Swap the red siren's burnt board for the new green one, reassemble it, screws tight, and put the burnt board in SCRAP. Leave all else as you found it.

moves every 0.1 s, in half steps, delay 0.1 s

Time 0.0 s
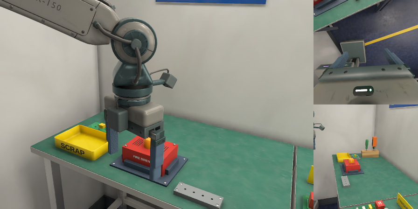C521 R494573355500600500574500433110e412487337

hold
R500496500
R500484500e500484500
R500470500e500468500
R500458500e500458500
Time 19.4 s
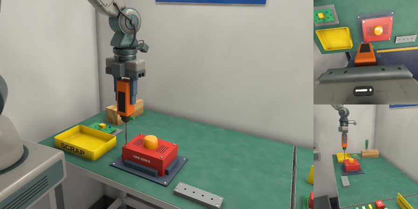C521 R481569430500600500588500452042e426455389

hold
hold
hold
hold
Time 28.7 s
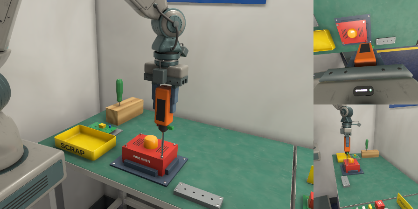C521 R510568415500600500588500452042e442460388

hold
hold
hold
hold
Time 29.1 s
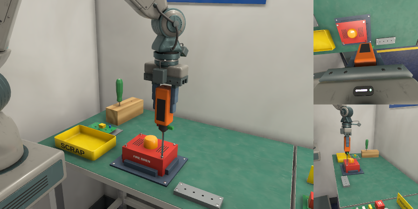C521 R510568415500600500588500452042e442460388

hold
hold
hold
hold
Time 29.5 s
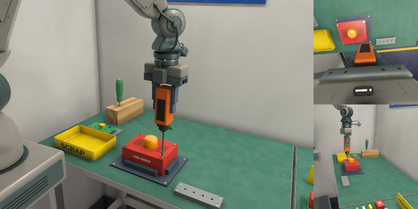C521 R510568415500600500588500452042e442460388

hold
hold
hold
hold
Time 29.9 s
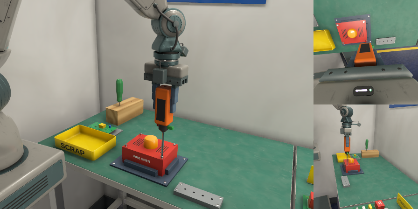C521 R510568415500600500588500452042e442460388

hold
R500512500
R500506500
R498500499
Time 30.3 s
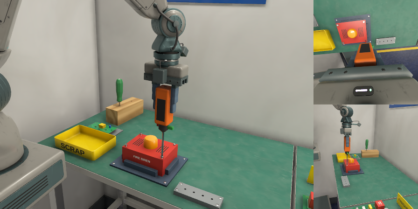C521 R510568415500600500588500452042e442460388

R500496500
R501492503
R506486510
R513476523
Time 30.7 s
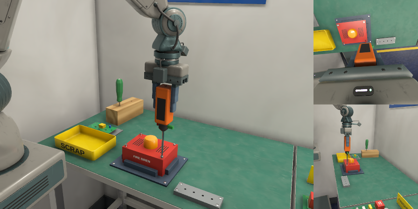C521 R510567415500600500588500452042e442460388

R520470538
R533472561
R542480577
R539492571
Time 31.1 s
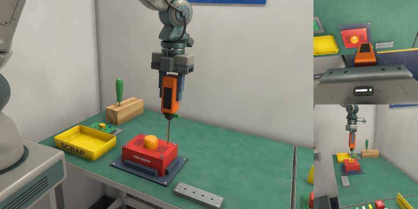C521 R516562425500600500588500452042e444462390

R530500555
R518508530
R507514513
R501510503
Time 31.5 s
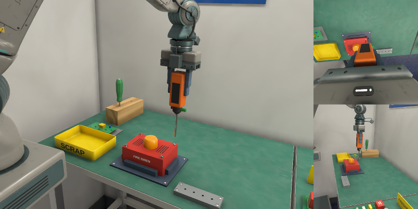C521 R521564436500600500588500452042e452466396

R500502500
hold
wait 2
R497510496
R498522495
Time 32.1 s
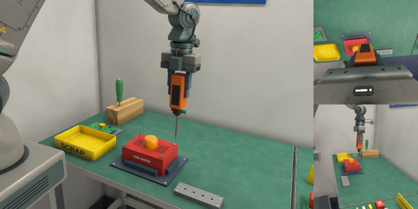C521 R521564436500600500588500452042e453467397

R498524495
R498518499
R500514500
R500512500
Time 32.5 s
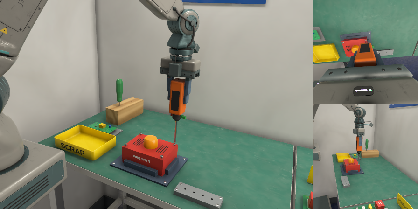C521 R521569435500600500588500452042e454468397

R500512500
R500512500
hold
hold
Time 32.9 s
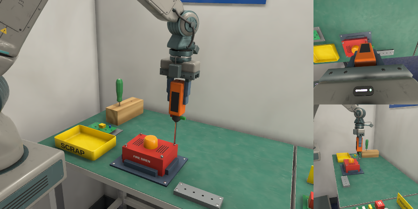C521 R521569435500600500588500452042e454468397

hold
R500512500
R500514500
hold
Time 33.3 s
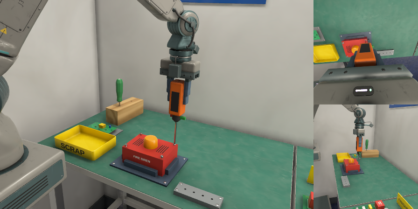C521 R521569435500600500588500452042e454468397

hold
hold
hold
hold
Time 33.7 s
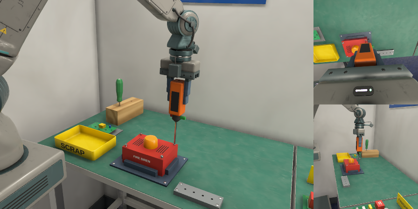C521 R521569435500600500588500452042e454468397

hold
hold
hold
hold
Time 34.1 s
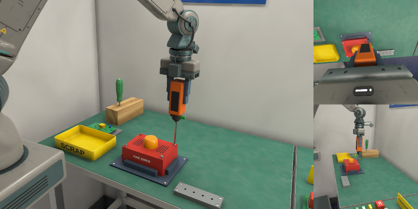C521 R521569435500600500588500452042e454468397

hold
hold
hold
hold
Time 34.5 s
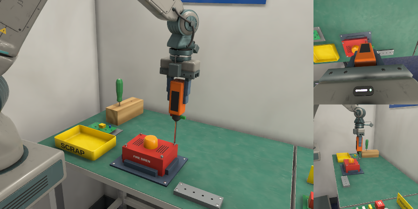C521 R521569435500600500588500452042e454468397

hold
hold
hold
hold
